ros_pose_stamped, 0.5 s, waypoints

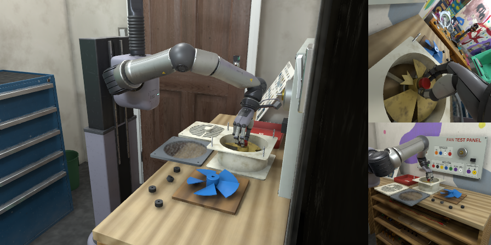R 531 -95 77, 0 -1 -100, -25 -97 0, 28, tips 13 20 104, 20 60 105, 5 60 105, -9 33 55. Base. Camera 717 -1015 463, -39 86 -33, 91 41 0
pose: {position: {x: 0.5308, y: -0.0953, z: 0.0771}, orientation: {x: 0.992, y: -0.126, z: 0.002, w: 0.003}}
gripper: {position: 0.0275}
thumb: {thumb_x: 0.0125, thumb_y: 0.0196, thumb_z: 0.1044}
index: {index_x: 0.0203, index_y: 0.0596, index_z: 0.1051}
middle: {middle_x: 0.0052, middle_y: 0.0599, middle_z: 0.1047}
ring: {ring_x: -0.0088, ring_y: 0.0334, ring_z: 0.0549}
base: {forward: 0.0000, left: 0.0000, turn_left: 0.000}

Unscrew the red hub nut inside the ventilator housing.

pose: {position: {x: 0.5317, y: -0.0960, z: 0.0773}, orientation: {x: 0.974, y: 0.227, z: 0.002, w: 0.002}}
gripper: {position: 0.0083}
thumb: {thumb_x: 0.0126, thumb_y: 0.0270, thumb_z: 0.1032}
index: {index_x: 0.0194, index_y: 0.0552, index_z: 0.1047}
middle: {middle_x: 0.0056, middle_y: 0.0558, middle_z: 0.1052}
ring: {ring_x: -0.0088, ring_y: 0.0334, ring_z: 0.0550}
